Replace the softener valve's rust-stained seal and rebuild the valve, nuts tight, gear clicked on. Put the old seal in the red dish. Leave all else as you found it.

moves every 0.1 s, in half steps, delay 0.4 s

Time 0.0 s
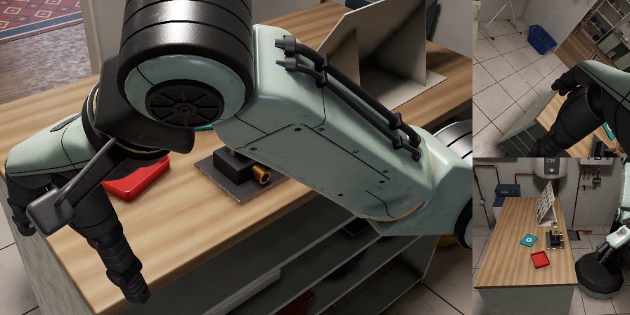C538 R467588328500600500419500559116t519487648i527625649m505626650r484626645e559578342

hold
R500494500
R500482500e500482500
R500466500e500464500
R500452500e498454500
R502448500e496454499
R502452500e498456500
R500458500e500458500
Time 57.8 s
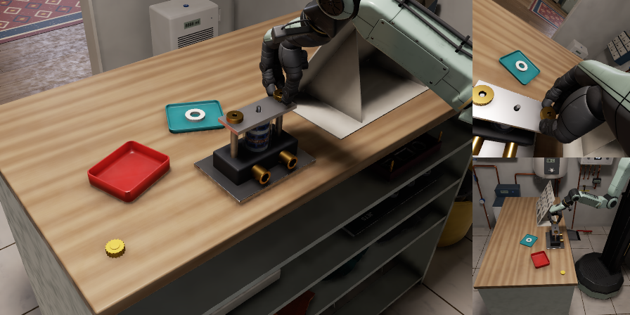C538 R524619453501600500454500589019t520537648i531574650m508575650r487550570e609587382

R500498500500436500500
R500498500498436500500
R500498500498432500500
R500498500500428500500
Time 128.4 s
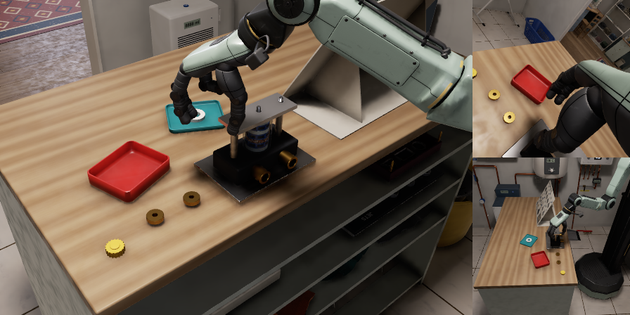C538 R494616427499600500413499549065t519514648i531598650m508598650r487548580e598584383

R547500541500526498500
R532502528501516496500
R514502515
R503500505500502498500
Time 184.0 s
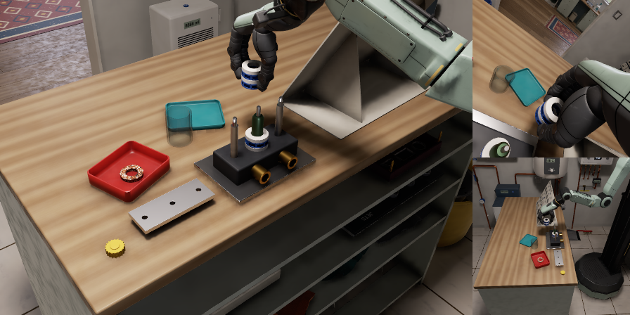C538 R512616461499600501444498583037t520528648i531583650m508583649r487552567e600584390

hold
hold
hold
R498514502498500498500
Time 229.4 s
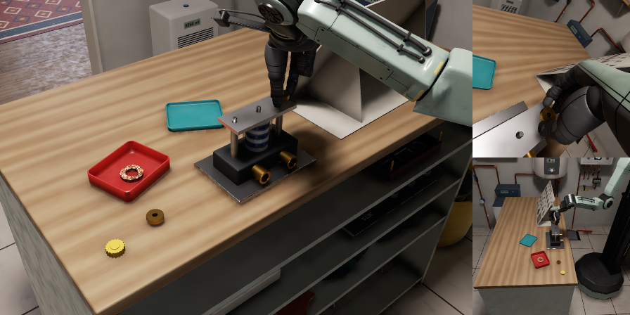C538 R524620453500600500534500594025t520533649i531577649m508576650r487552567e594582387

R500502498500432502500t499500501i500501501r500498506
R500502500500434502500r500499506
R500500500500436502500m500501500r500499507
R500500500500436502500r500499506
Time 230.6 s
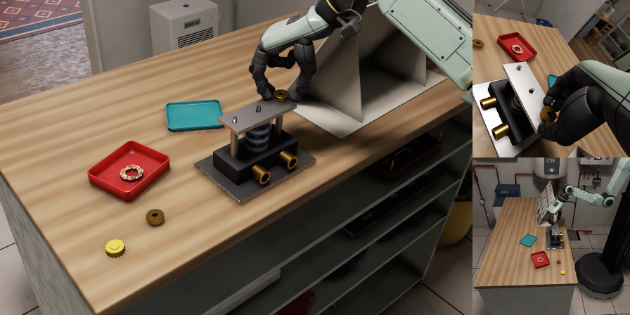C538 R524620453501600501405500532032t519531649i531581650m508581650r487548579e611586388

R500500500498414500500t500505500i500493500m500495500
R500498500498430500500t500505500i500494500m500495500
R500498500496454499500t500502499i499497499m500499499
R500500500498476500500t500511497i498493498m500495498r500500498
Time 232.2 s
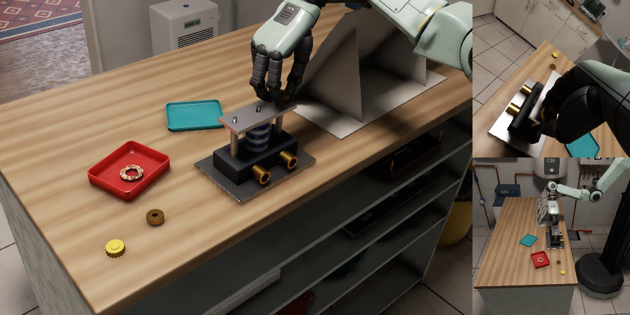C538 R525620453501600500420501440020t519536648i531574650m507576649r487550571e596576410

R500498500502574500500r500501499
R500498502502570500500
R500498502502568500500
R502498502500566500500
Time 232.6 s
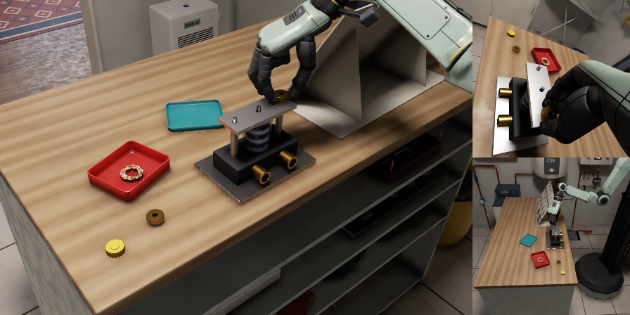C538 R525620453501600499400500497020t519536648i531574650m507576649r487551568e606583397

R502498502500564500500
R502498502502562500500
R502498502502562500500
R502498502500564500500
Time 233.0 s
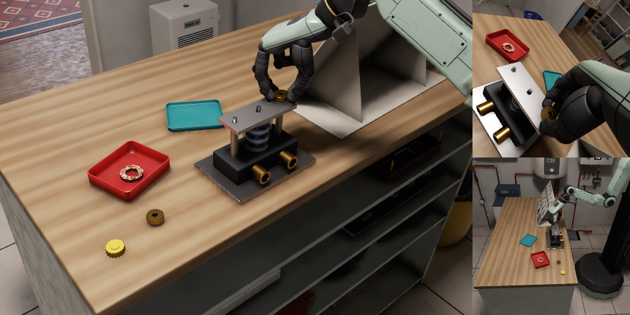C538 R525620453500600499413501549020t519536648i531574650m507576649r487552567e612587386

R502498502500564498500
R502498502500566498500
R502498502500570498500
R502498502500572500500
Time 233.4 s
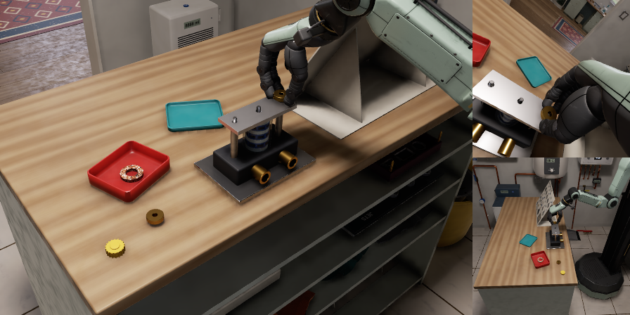C538 R524620453499600499445500584020t519536648i531574650m507576649r487552567e612587382

R502498502498576500500
R504498503498582498500
R504498501498576498500t501514496i499493498m500494498
R504498501498556498500t500502500i500499500m500499500
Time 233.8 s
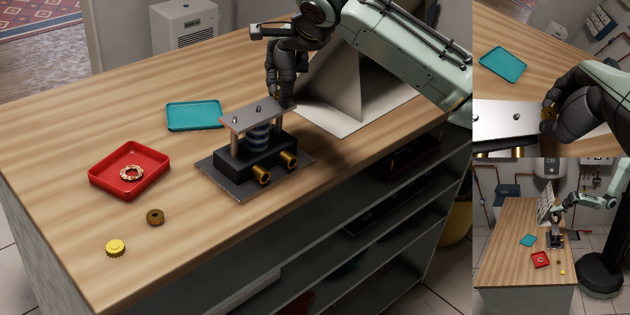C538 R524620453499600500493500600020t519536648i531574650m507575649r487552567e606586383

R504498501498530498500t501500500i500501500m500501500
R504498501498498498500t501500500
R502500500498468498500t501501500i500502500m500501500
R502502498498440498500t500501499i500502500m500502500
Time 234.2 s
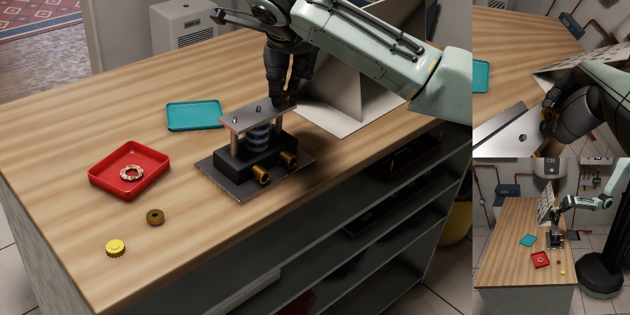C538 R524620453498600501548500588021t518535648i531574650m507576649r487552567e592582387

R502502498498422500500t500498499i500504500m500504500
R502502498500420500500m500503500
R502500500500424500500
R502502498500426502500i500503500r500498505
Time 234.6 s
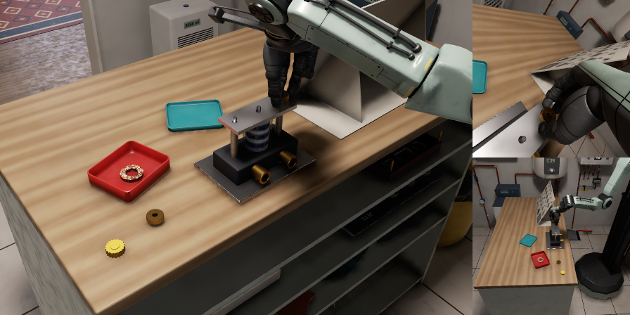C538 R524620453499600500539500592025t519532649i531575650m507577649r487552567e591581388

R500502498500430502500t500501500m500501500r500497507
R500502498500434502500r500497508
R500500500500436502500m501501500r500499507
R502502500500436500500r500500505
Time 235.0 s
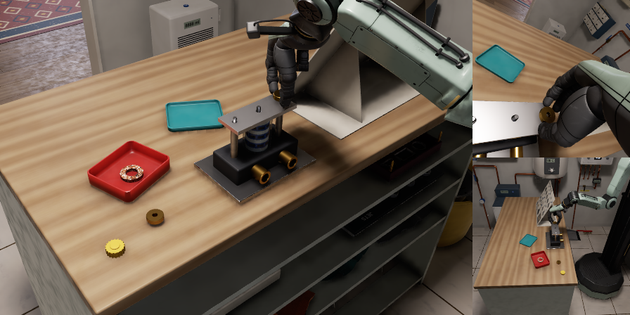C538 R525619453500600500482500598030t519530648i531579650m507580649r487551567e604586383

R500502500500436500500
R500502498498436502500
R500500498498434502500r500500501
R500500500498432500500
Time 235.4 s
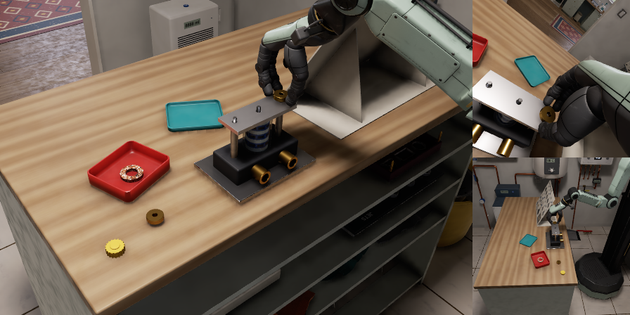C538 R525620453500600500437500577031t519531648i531581650m508581650r487548577e612587382

R500500500498432500500
R500500500498430502500
R500500500498424502500
R500500500498420500500t500501500i500498500m500498500
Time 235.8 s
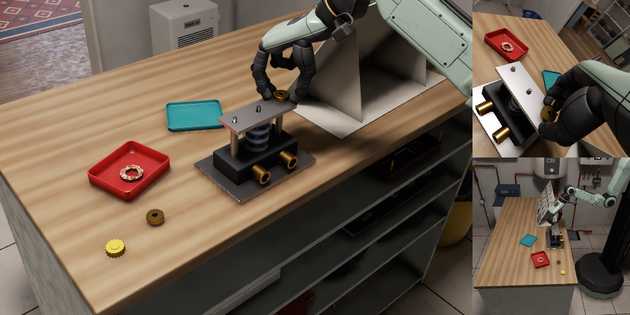C538 R525620453501600500408500538031t519531648i531581650m508581650r487548580e612587386

R500500500498416500500t500504500i500495500m500495500
R500500500498414500500t500508500i500495500
R500498500498432500500t500503500i500495500m500495500
R500498500498454498500t500498500i500499500m500499500
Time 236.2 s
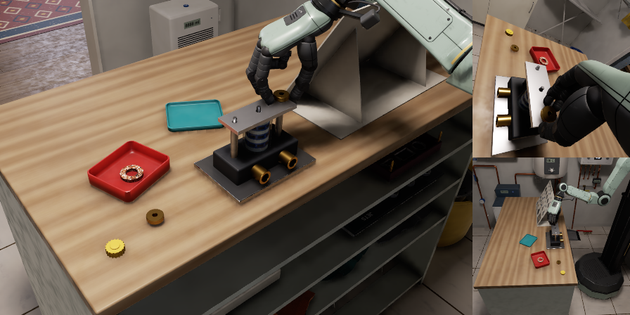C538 R525620453500600501401500483031t519531648i531581650m508581650r487548580e607584396

R500500498498486498500t500505499i499495499m500498499r500500499
R502500498498518500500t501515496i499491497m499494497r500500496
R502500498500550500500t502523493i498488496m499491496
R502500498500574500500t504521493r500500496
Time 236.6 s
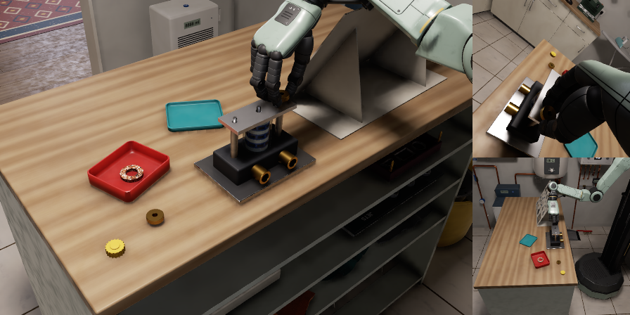C538 R524620453500600501425500434023t519535649i531577651m508576650r487548580e597577409

R500500498500584500500t505521494i498488497m500490497r500500497
R500500498500582500500r500500497
R500500498502580500500r500501497
R500500498502576500500i498488496r500501497
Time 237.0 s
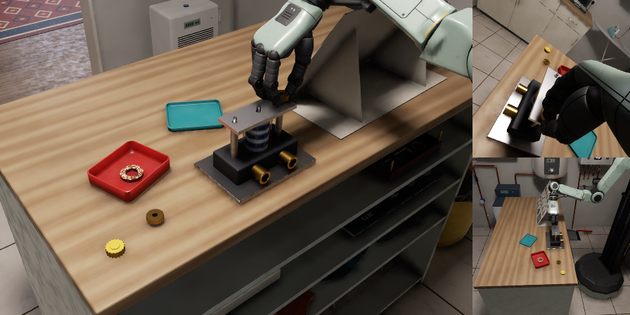C538 R525620453501600500412501452020t517537648i531576650m508575649r487548576e599578407

R500500498502570500500
R500500500502568500500r500501497
R500500500500568500500
R500500498500566500500
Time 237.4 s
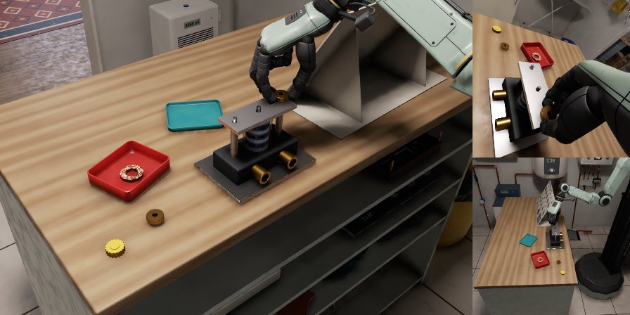C538 R525620453501600499401501511020t518536648i531576650m508574649r487549572e608585394

R500500500502564500500t504522493m499492496r500501498
R500500500502564500500
R500498500500564498500
R498498500500564498500
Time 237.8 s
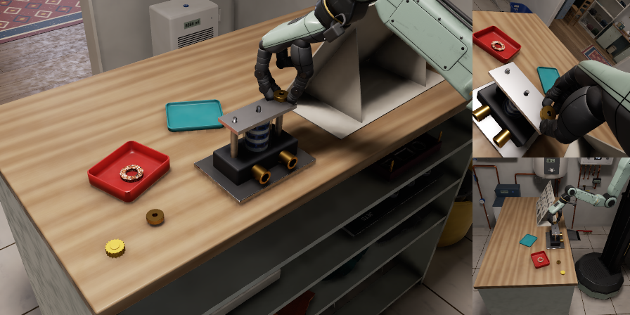C538 R525620453500600499419501559020t519536648i531575650m508574649r487550569e612587385

R500500500500566498500
R500500500500568500500
R500500502500572500500
R500500502500576498500
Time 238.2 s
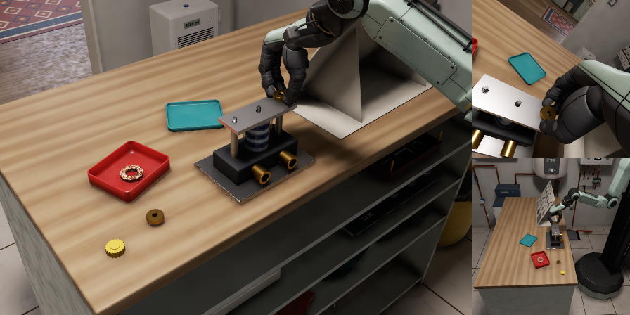C538 R525620453500600499456501590019t519536648i531576650m508574649r487551567e611587382

R500500502500580498500
R500498502498576498500t503513497i499493498m500496499
R500498502498556498500t501502500i500499500m500499500
R500500502498528498500t500499500i500501500m500501500
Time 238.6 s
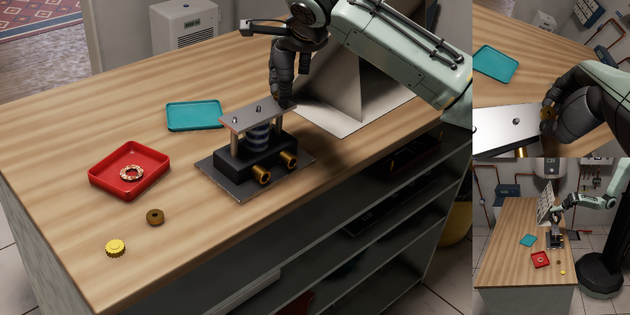C538 R525620453498600500508500600019t519536648i531575650m508573649r487551567e603585384

R502500502498498500500
R500500502498468500500i500501500m500501500
R500500500500440500500t501500500i500502500m500501500
R502502500500422500500t501498500i500504500m500504500
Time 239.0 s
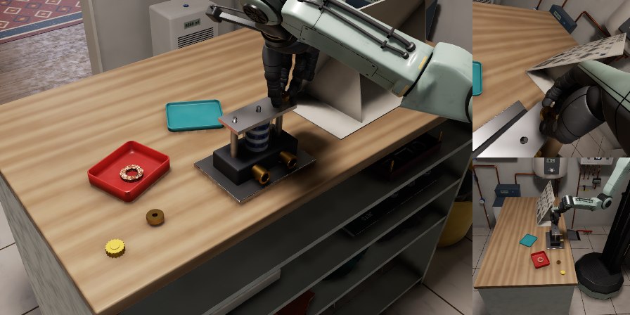C538 R525620453499600500553500585022t518535649i532576650m508574649r487551567e590580388

R502500500500420500500t500497500m500504500
R502500500500424502500t500497499i500503500
R500500500500426502500t500499499
R500500498502430502500t500501500m500501500r500498505
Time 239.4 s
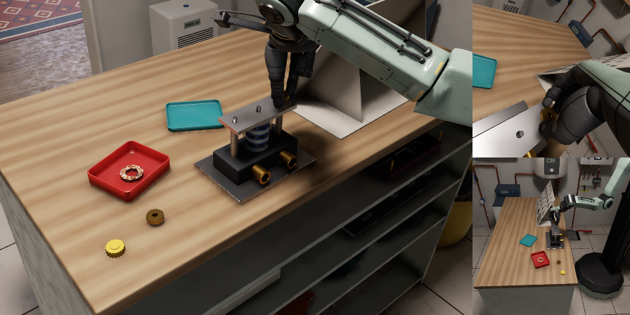C538 R524620453500600499525501597025t519533649i531578650m508576649r487551567e594582387

R500500498502434502500r500497507
R500500500500436502500m500501501r500498509
R500500500500436502500r500500507
R500500500500436502500i499500500m501501500
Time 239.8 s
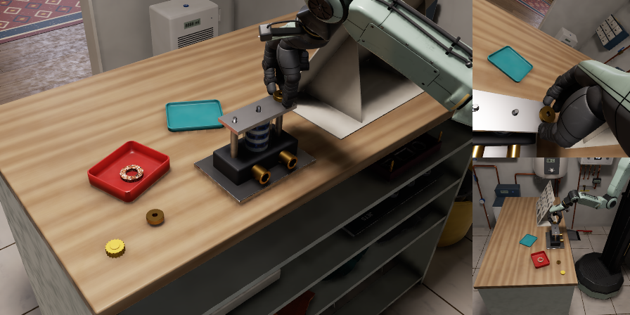C538 R525620453501600499469501595031t519530648i531581650m508579649r487551567e607586383

R500500500500436502500r500500502
R500500500498436502500r500500501
R500500500498436500500r500500501
R500500502500434500500r500500501
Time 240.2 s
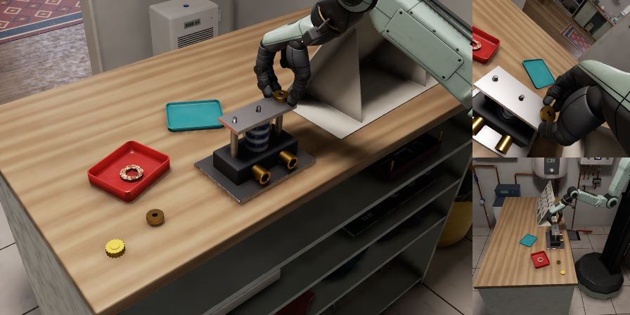C538 R525620453501600500428500569031t519531649i531581650m508581650r487549578e612587382

R500500500498430500500
R500500500498426500500
R500500502498422500500t500502500i500498500m500499500
R500500500498418500500t500505500i500495500m500496500
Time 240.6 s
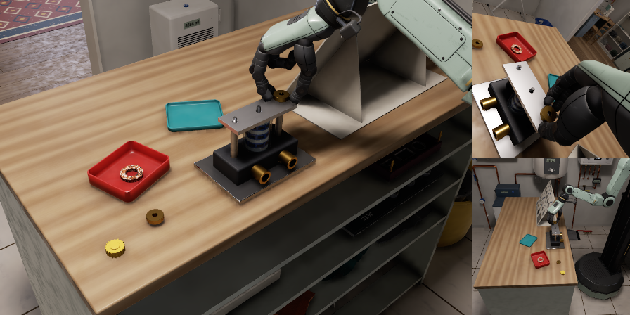C538 R525620453501600500404501527031t519531649i530581650m509581649r487549579e611586388

R500500500498414500500i500495500
R500500500498428500500t500504500i500495500m500496500
R500500500498452500500t500501500i500499500m499500500
R500500498498474498500t501510497i500495498m499496498r500500498
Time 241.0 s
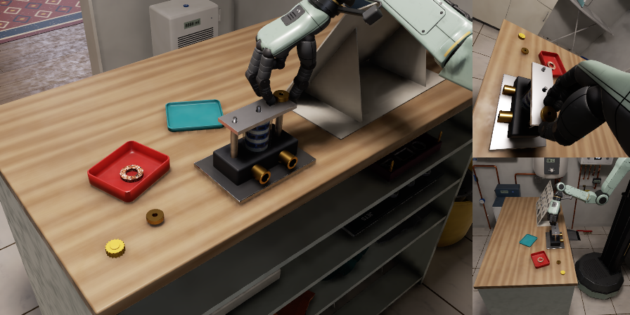C538 R525620453501600501405501470029t519532649i530580650m509580649r487549580e604582399

Rt501518494i499491497m499493497r500500496
Rt501518494m500493497
Rt501515496i499493498m500494498r500500496
Rr500500497
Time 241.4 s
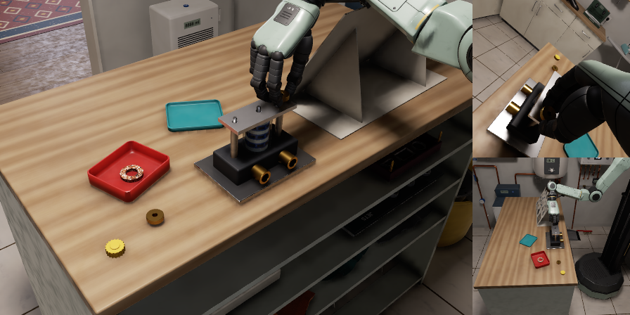C538 R524620453500600501428500430024t520535649i531577650m508578650r487549580e596576410

R500498498500510500500t500514496i499494498r500500497
R500498500500524500500r500501497
R500500500500546500500t501514496r500501497
R500500500500572500500
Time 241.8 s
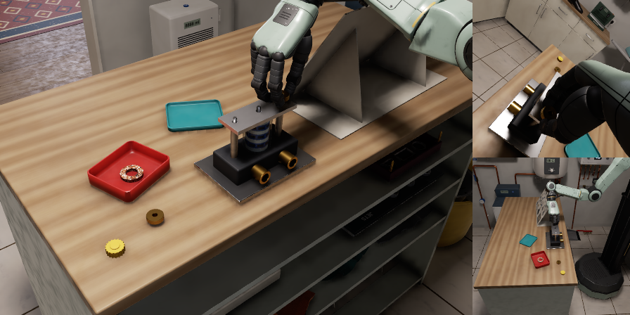C538 R525620453501600500429501429021t520537648i531575650m508577649r487549575e595575412

R500498500500584500500t502515496i499493498r500501497
R500500500502582500500t502517495i498492498m500492497
R498500500502578500500t503520493i498490497m500491496r500501498
R500498500502574502500r500501499
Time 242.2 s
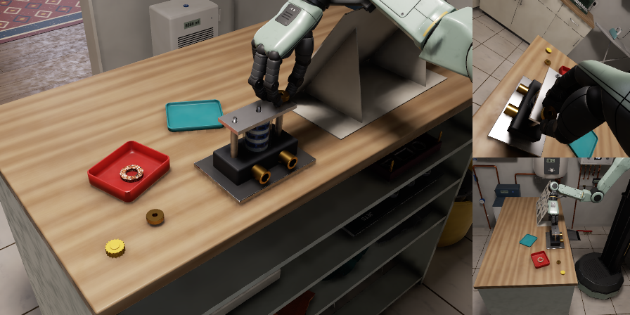C538 R525620453501600500417501444020t519537648i531575649m508577649r487550571e598578408

R500498500502568502500m500491497
R500498502502566500500
R500498502500566500500
R500498502500564500500
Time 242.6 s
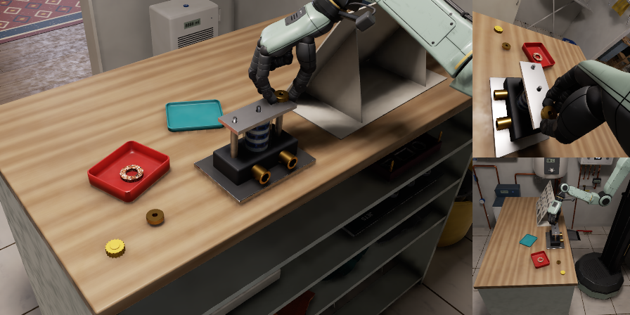C538 R525620453501600499401501510020t519537648i531575649m508577649r487551568e608584394

R500498502502562500500
R500498502502562498500
R500498502500564498500
R500498502500564500500
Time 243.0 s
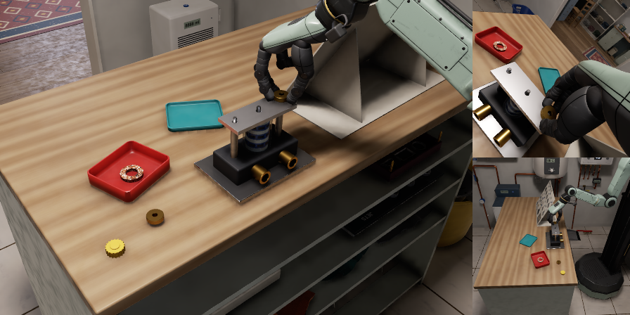C538 R525620453500600499418501557020t519537648i531575649m508576649r487551568e612587385

R500498502500566500500
R502498502500568498500
R502498502498572498500
R502498502498576498500
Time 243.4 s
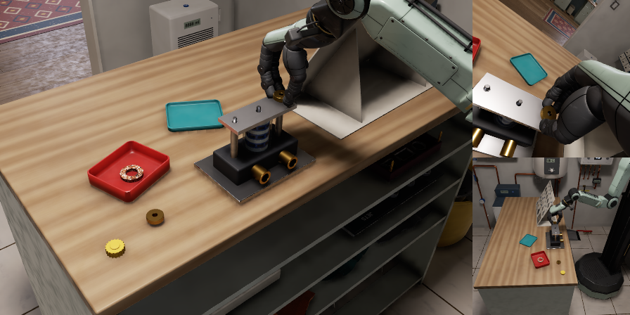C538 R525620453500600499454500589020t519537648i531575649m508576649r487551568e612587382

R502498502498580498500
R502498502498578498500t501515496i499494498m500494498
R502498502498562498500t501504499i500498499m500498499
R502498502498536498500t501500500i500501500m500501500
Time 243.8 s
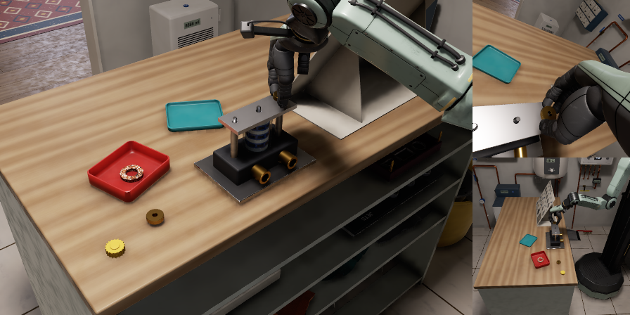C538 R524620453499600500505500600020t519537648i531575649m508576649r487551568e603585383

R504498501498504498500t501500500
R502500500498474498500t501501500i500502501m500501500
R502502500498444500500t501501499i500502500m500501500
R502502498498424500500t501499499i500503500m500503500
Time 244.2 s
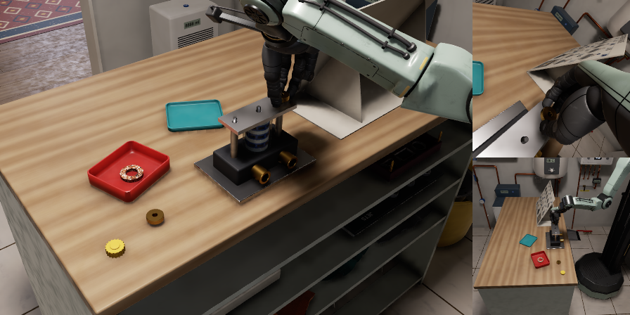C538 R524620453499600501553500585022t518535648i531574649m508576649r487551568e590580388

R504500499500420500500m500502500
R504500499500422500500
R502502498500426500500t499501500
R500502500500430502500i500502500m500501500r500499503
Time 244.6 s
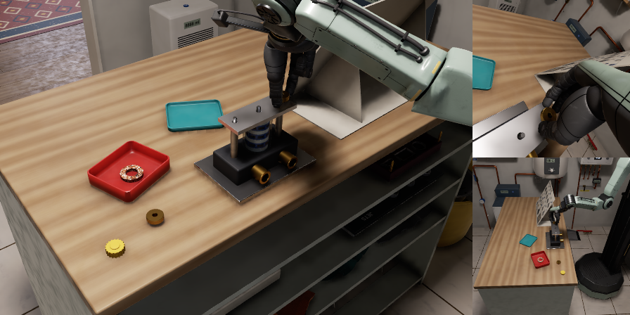C538 R524620453500600500528500596026t520533648i531576650m508578649r487551568e593582387

R500502500500434502500t500500501r500499506
R502502498500434502500r500499506
R502502498498436500500r500499504
R502502500498436500500r500499502
